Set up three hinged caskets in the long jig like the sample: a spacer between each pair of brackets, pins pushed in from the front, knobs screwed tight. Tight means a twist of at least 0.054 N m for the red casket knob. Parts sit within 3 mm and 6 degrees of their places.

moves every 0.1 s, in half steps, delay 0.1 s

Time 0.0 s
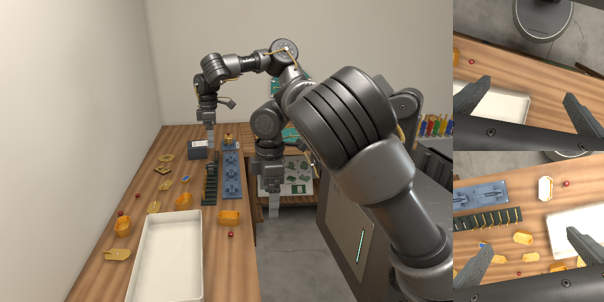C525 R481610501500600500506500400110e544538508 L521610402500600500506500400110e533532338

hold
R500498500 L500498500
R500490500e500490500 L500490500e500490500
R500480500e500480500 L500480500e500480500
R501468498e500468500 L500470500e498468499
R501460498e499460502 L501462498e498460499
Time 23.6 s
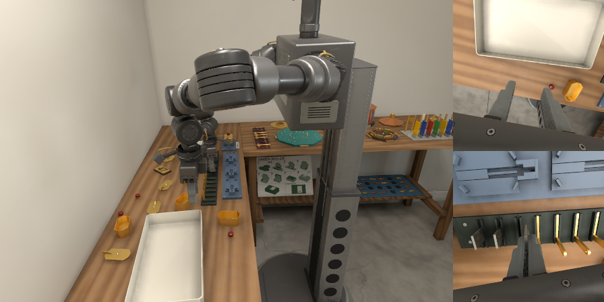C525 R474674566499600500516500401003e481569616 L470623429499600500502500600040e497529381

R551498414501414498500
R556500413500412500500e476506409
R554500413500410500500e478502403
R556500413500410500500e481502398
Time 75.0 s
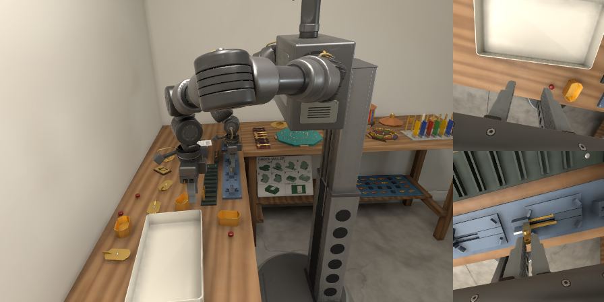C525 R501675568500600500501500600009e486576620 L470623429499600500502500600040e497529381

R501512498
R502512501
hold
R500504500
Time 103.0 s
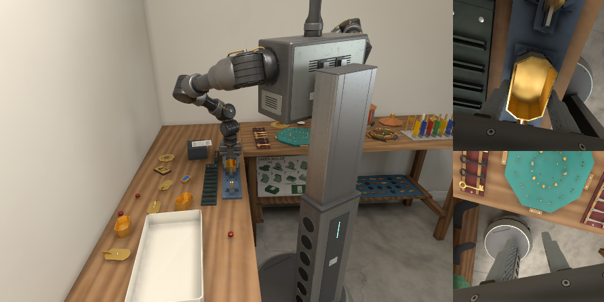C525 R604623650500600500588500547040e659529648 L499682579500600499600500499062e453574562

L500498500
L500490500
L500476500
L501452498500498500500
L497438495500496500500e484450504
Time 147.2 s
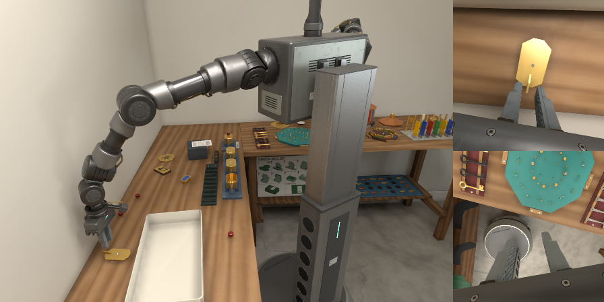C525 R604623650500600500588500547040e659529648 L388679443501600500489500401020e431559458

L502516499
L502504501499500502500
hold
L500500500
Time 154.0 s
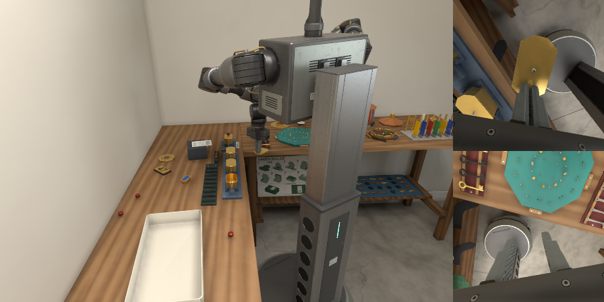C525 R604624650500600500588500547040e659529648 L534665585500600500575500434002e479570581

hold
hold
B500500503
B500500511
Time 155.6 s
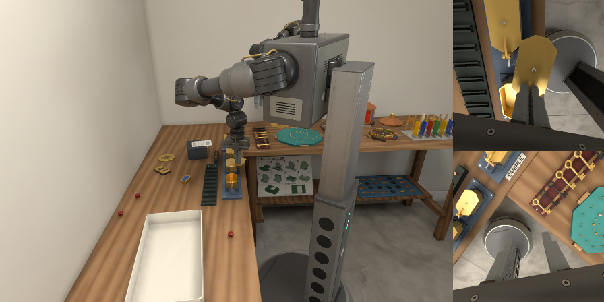C525 R538623645500600500557500582040e588529669 L506665555501600500597499475002e459570527

B500500564
B500500555
R504500501 B500500544
B500500533
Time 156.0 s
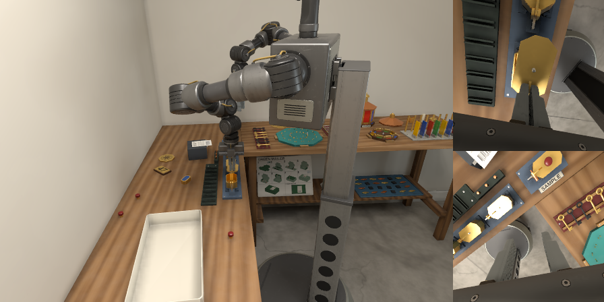C525 R516623636500600500542500591040e558529667 L500665541501600500600499492002e458570503

R503500503 L501498502 B500500520
R503500503
R503500503
L501500502
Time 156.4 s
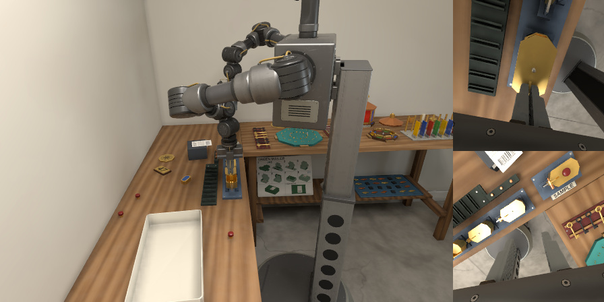C525 R506623630500600500534500594040e548529665 L498664534501600500600499501002e459570495

hold
hold
hold
L500506500
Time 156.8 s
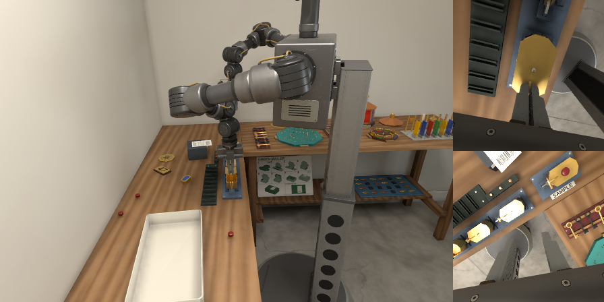C525 R506623630500600500534500594040e549529666 L498665535500600500600500501002e460570496

L502516501
L503528503500502500500
L503536503
L502530501
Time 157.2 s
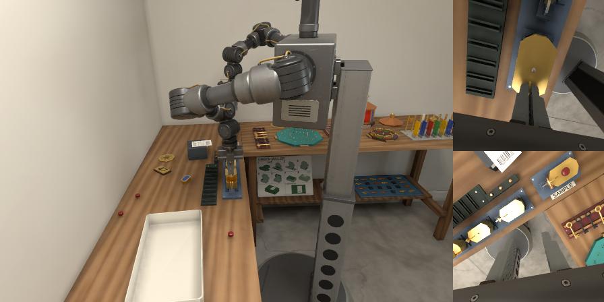C525 R506623630500600500534500594040e549529666 L498667535501600500600499500002e460572496

L500520500
L501510498
hold
hold
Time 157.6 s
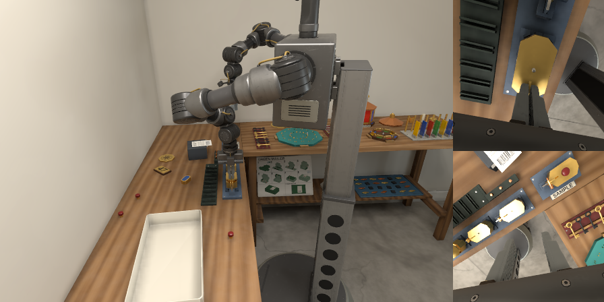C525 R506623630500600500534500594040e549529666 L499672535501600500600499500002e461575496

hold
L500498500502500501500
L499500502508500502500
L499500502514502502500
L500504500512502501500
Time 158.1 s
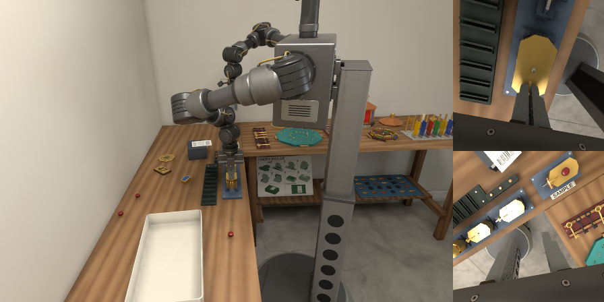C525 R506623630500600500534500594040e549529666 L499672535500600500600500500002e461576495

L501506498
L500510500
L502510501
L502510501
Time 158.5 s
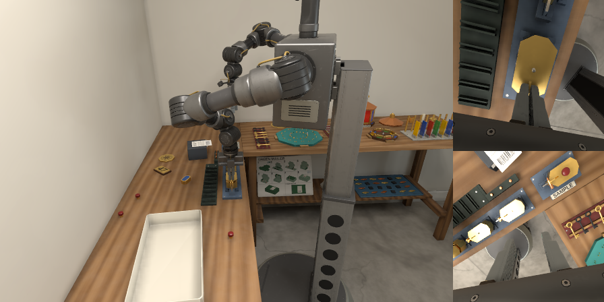C525 R506623630500600500534500594040e549529666 L498673535500600507600500499002e460577492

L502508501
L500506500
hold
hold
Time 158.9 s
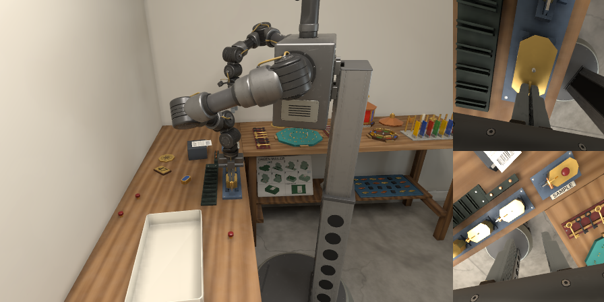C525 R506623630500600500534500594040e549529666 L499675535500600506600500499002e461578492

hold
L500500500500500500513
hold
hold
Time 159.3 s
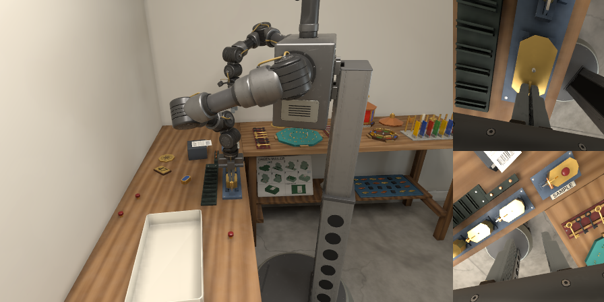C525 R506623630500600500534500594040e549529666 L499675536500600507600500499008e461579491

hold
R500502500500502500482 L501494498
R497506497499506502500 L500484500
R491516494495520505500 L497458497500498500500
R483530487492538508500 L492422490500494500500
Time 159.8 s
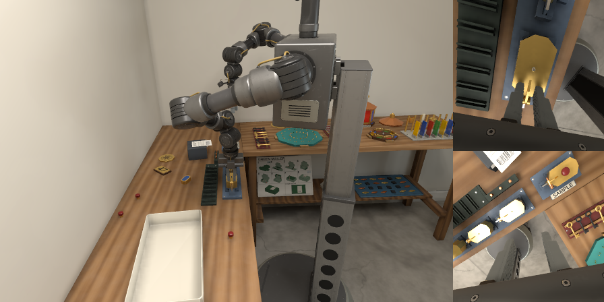C525 R506624630499600500535500594039e549529666 L499674535500600507600500499015e460578491

R474546481485556511500 L479390470499484498500
R463560474482570514500 L459370444499470498500e454390447
R460568471476578514500 L436380413497454497525e450378413
R459570469474582512500 L418402392497442497500e455392377
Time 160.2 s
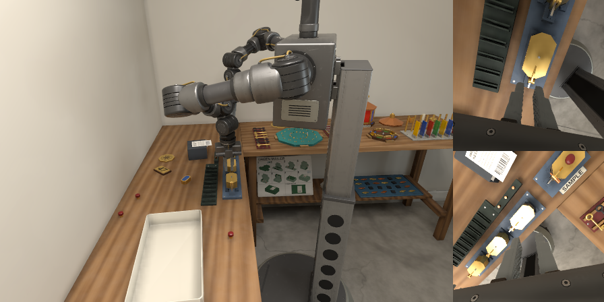C525 R502632627492599493563510577022e549536667 L495656531500600507600499508015e455564487

R459568469468584510500 L409426379495436495500e467418347
R459568469467582508500 L408442377495434495500e481438334
R458566471466582506500 L408446377497434497500e499444337
R460570469462580503500 L408448377496434499500e513448338
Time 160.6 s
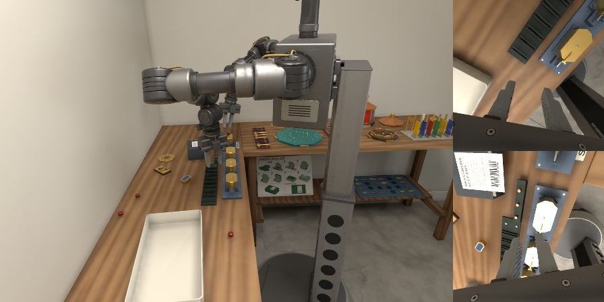C525 R494645621479596482591525532022e551549668 L479640510500600505589498545040e448547461

R460568471458578502500 L408448377496434499500e527450342
R460568471456576501500 L407450379496434499500
R458566471455576499500 L414452385496438499500
R460566469452574496500 L423458397496446499500e542462401
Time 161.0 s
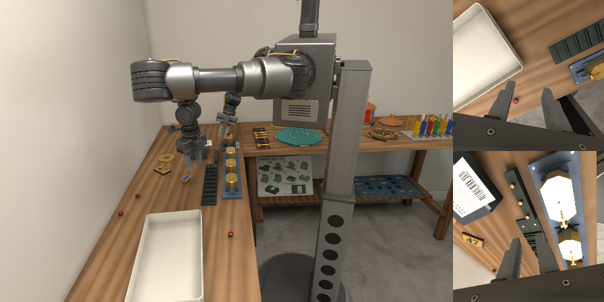C525 R486658616467590472593526476022e552562667 L462631487500600503561498579040e452538430

R462564472452568494500 L440466420496458499500e534460434
R467558477456560493500 L463480451498472499500e522470464
R473546483466546495500 L483490477498486499500e510486486
R484534490478528496500 L494496492e502496499
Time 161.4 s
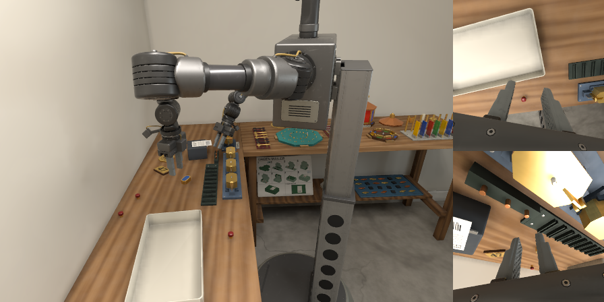C525 R479669610457582463574509433022e553576663 L450624471500600501536499593040e459531415

R493526494488512499500 Le499500502
R497518497
R501514498
hold
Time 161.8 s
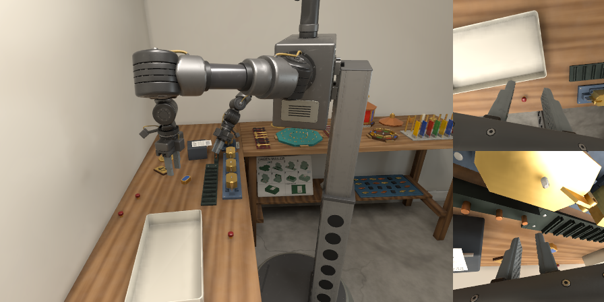C525 R477675609453579460564500423022e554582661 L449624470500600500534499594040e459531415

R500502500
hold
hold
R500500500500502500500
R498502501
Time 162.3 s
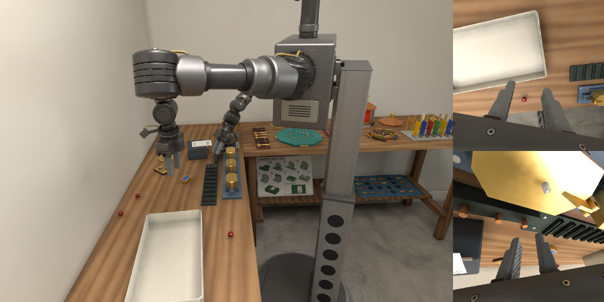C525 R477676609453579460564500424022e553583661 L449624470500600500534500594040e459531415

R498510501
R499520502
R500528500e492512490
R501526498499500502478e492512490
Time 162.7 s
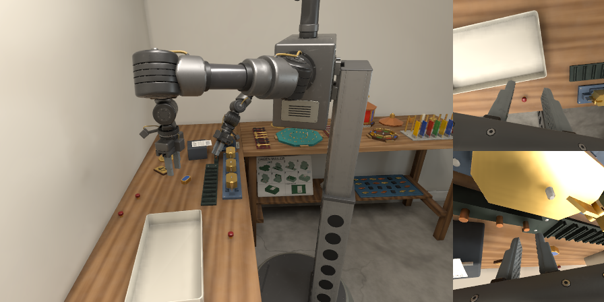C525 R477678609453579461564500423022e553584660 L449624470500600500534500594040e459531415

R501516498
R502508501500500500500
hold
R499498502
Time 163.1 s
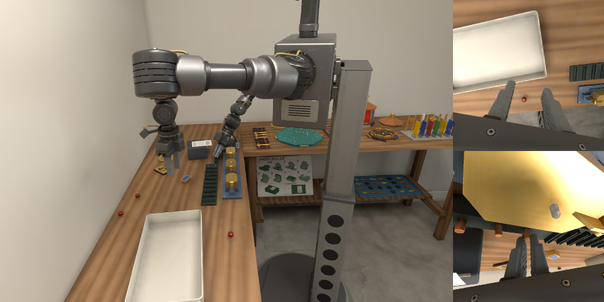C525 R477681609452578460564500423007e552585659 L449624470500600500534500594040e459531415

R500490500
R500476500 L500500500
R501450498
R503430495501498502500
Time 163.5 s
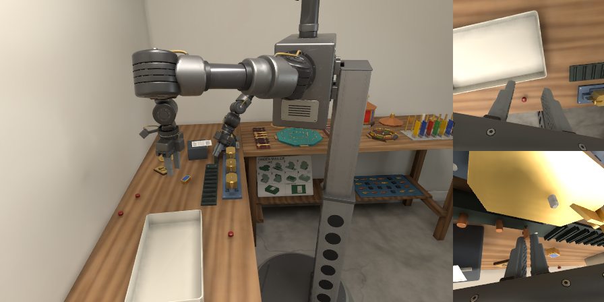C525 R477679609452579461564500423007e553584659 L449624470500600500534500594040e459531415

R511428480504490509500
R523446460508480518500
R539468430514466533500
R554486402521454545500e529526499
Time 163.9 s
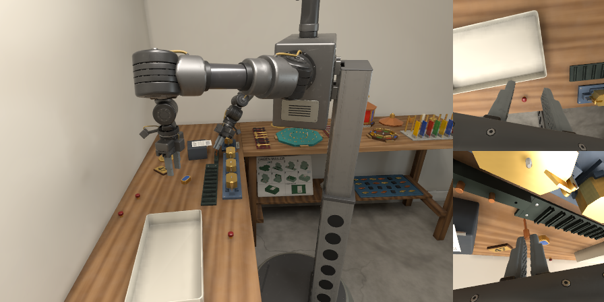C525 R479667605449576460569508428007e556579663 L449624470500600500534500594040e459531415

R567494385528448553500
R571496378531446558500
R571494376534448560500
R571494376537450563500
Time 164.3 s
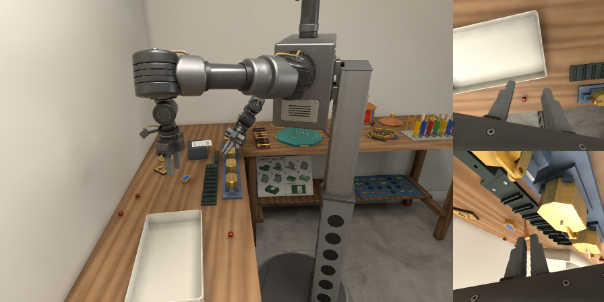C525 R490665586441567455580539454007e562585662 L449624470500600500534500594040e459531415

R571494378539454564500e531592450
R573494378539458564500e534596439
R571494378543460565500e538602427
R571496378545464567500e543604414
